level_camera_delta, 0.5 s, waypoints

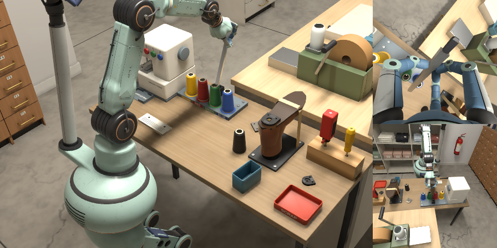R 111 923 1664, 37 81 46, 85 -10 -52, 10, tips 0 -21 132, 6 7 130, -7 7 130. Base. Camera 2025, -5 63 77, 100 7 0

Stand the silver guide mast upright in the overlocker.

R473491510548519482490t500520484i497483492m501485494 B500500500
